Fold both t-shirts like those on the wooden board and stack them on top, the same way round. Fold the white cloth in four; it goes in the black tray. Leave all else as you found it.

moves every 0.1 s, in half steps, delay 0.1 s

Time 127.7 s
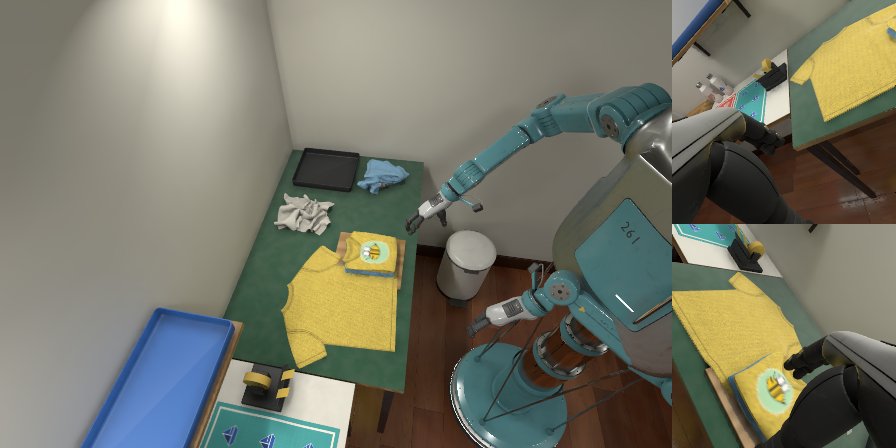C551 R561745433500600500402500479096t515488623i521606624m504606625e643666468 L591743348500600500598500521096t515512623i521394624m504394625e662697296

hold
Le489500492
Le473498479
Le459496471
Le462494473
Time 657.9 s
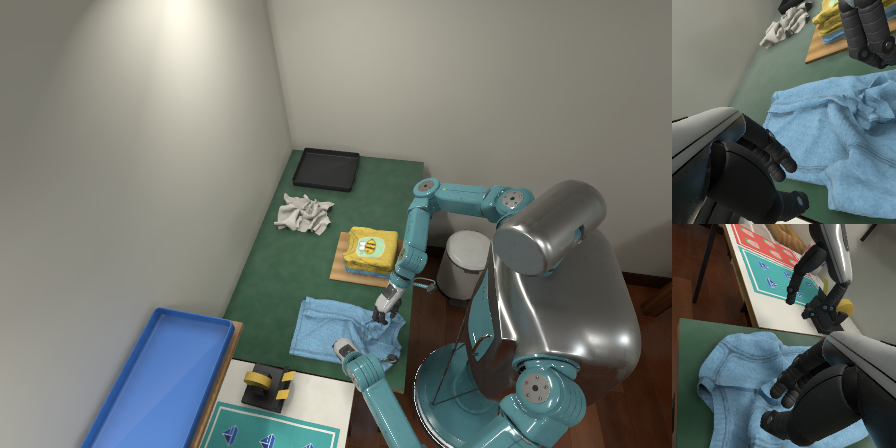C551 R526779371506599487417498445015t515532624i521562625m504563625e566736460 L494775338501600498557498418022t515472624i521435625m504434625e543744258

R494506514493520493500t500501500 L516506527
R494506511493518493500i500499500m500499500 L519508527499500499500t500499500m500501500
R493506513493518496500i500501500m500501500 L520508528
R494506511491518497500i500499500m500499500 L519506530m500501500
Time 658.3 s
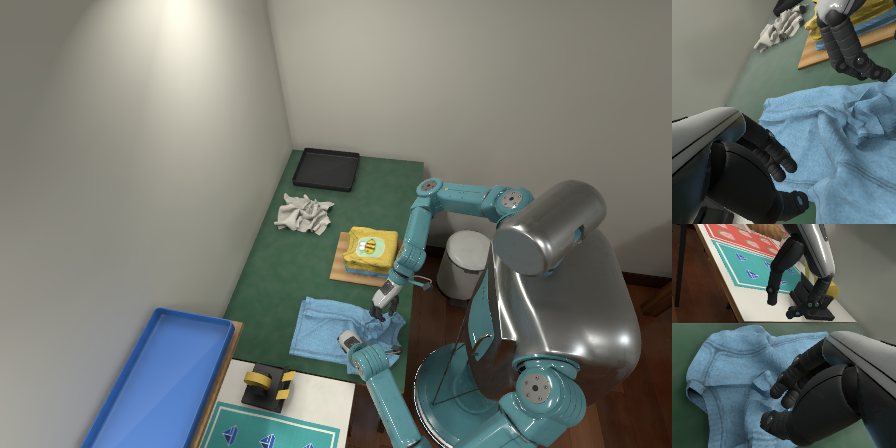C551 R524780374509598481410500457014t515532624i521562625m504562625e569738462 L498777343502600497557497418021t515471624i521435625m504435625e542746262

R494506511491520497500i500501500m500501500 L519508530i500501500m500499500
R494506511491520497500t500504499i500498500m500498500 L521508530m500501500
R494508511491518497500t500501500 L526508531t500499500
R496508510490518499500t500503499m500499500 L527508532t500496499i500503499
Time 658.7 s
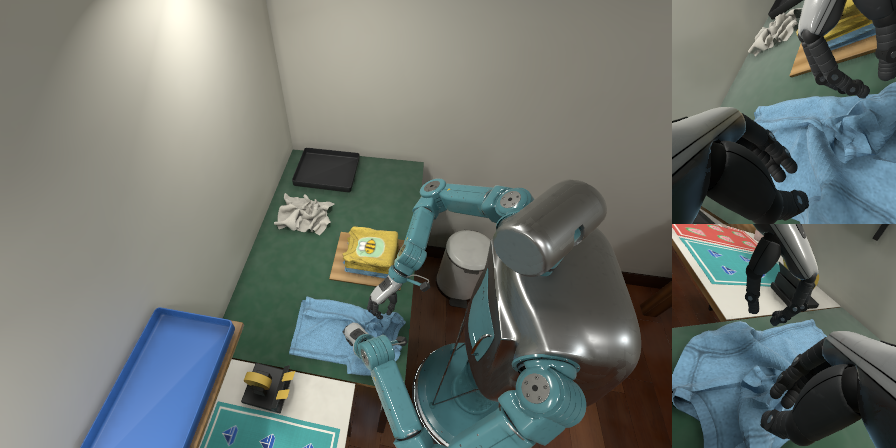C551 R523781376508596474405500470012t516534624i521561625m504562625e573740463 L502778350502600497557497418020t515471624i521436625m504435625e541749266

R494508511490520499500t500499500m500499500 L528510534t500499500i500501500m500501500
R496510510491520497500m500499500 L527512532m500501500
R496512510491518497500m500501500 L527514532i500499500m500499500
R497514509490518499500t500503499i500498499m500499499 L526516528t500496499i500502499m500501500
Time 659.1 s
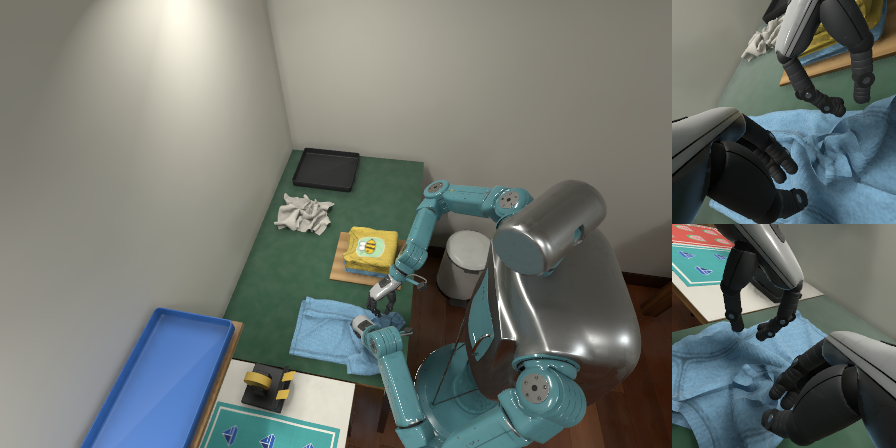C551 R522783378505594466401500484011t516534624i521560625m504560625e577742464 L508781356502600497557497418017t515469624i521437625m504437625e542752271

R496516507492518500500t499500500i500499500m500499500e516512501 L521518524t500499500i500501500
R496518504493518499500t500503500i500498500 L518522518i500500501
R497524503496514499500t500507498i500496499m500498499 L513526513
R499530499497510500500t501512496i500493497m500496498 L510534510t500501500
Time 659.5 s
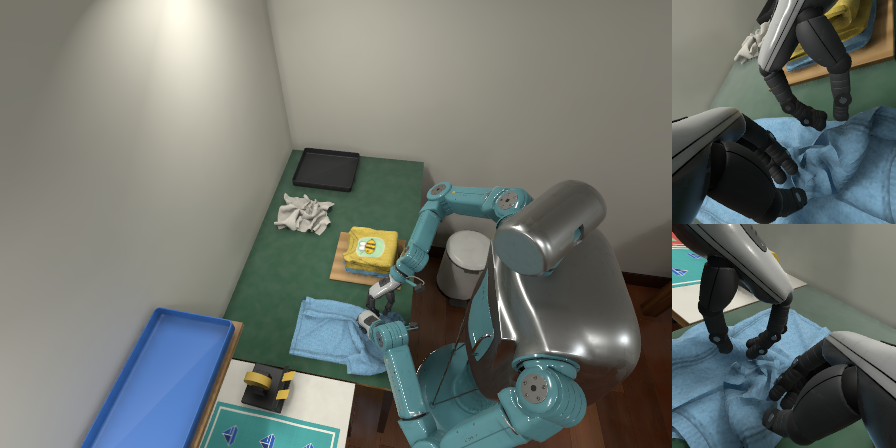C551 R521787379502592460400500496008t515536624i521559625m504560625e580745464 L512785361502600497557497418015t515468624i521438626m504437625e543755275

R499532496499506501500t500497501i500502501m500500501 L507540507
R497530497500504500500m500501501 L504536504
R497524497 L501528501
Rm500501500 L500516500
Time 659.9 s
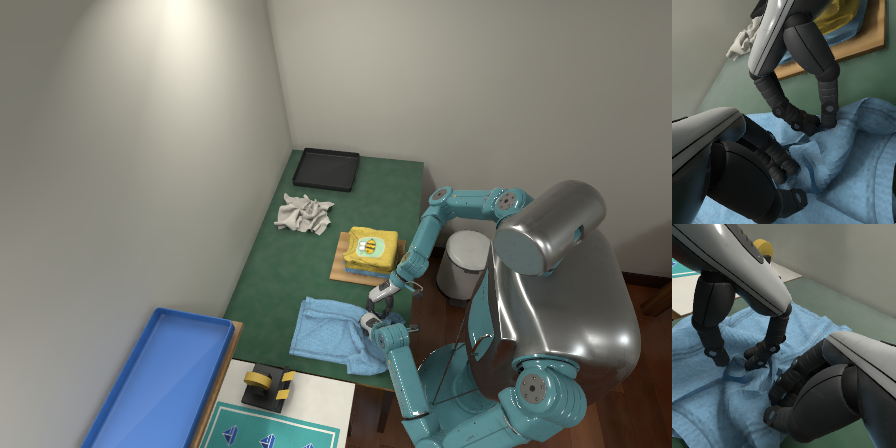C551 R521793379500591460400500501007t515536624i521559625m504559625e582749462 L513792363502600497557497418016t515469624i521438626m504437625e546757276

R501504499
hold
L500500500
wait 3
L499500501
hold
